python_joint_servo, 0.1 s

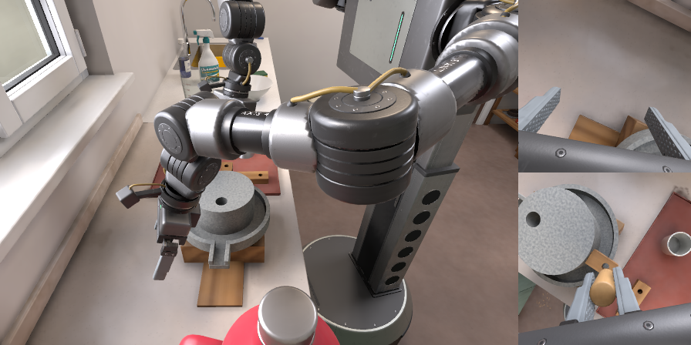R joints 104 6 -114 110 -56 -11 -20, 494 -4 224, 25 20 -95, 54 -84 -3, 23. L joints 86 32 -98 83 -63 -20 -42, 668 261 173, 40 0 -92, 0 -100 0, 110. Torso joints 829. Base. Camera 574 677 659, -19 -76 -62, -97 23 0
right.servo_j([1.819, 0.104, -1.987, 1.920, -0.981, -0.190, -0.356])
right.gripper.move(0.023)
left.servo_j([1.497, 0.561, -1.718, 1.445, -1.105, -0.356, -0.741])
left.gripper.move(0.110)
torso.move(0.829)
base.move(0.000, 0.000, 0.000)

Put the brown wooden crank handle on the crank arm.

right.servo_j([1.803, 0.086, -1.991, 1.882, -0.978, -0.200, -0.357])
right.gripper.move(0.000)
left.servo_j([1.497, 0.561, -1.718, 1.449, -1.107, -0.358, -0.738])
